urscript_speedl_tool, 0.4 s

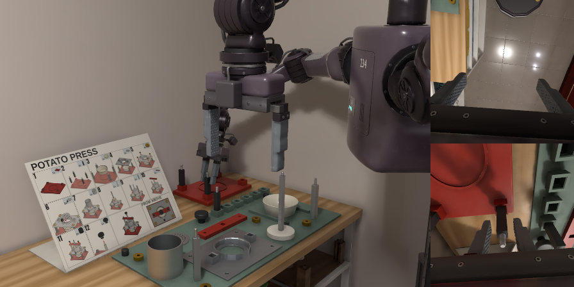R -29 526 1475, -18 96 -20, 73 0 -68, 34. L 40 192 648, 0 100 0, 76 0 -65, 110. Base. Camera 615, 0 26 97, 100 1 0

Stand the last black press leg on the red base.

speedl(in_tool([-0.027, 0.030, -0.135, 0.00, 0.06, 0.00]), a=5) # right
rq_move(176) # right
speedl(in_tool([0.001, 0.000, 0.000, 0.00, 0.00, 0.00]), a=5) # left
rq_move(0) # left
set_base([0.000, 0.000, 0.000])
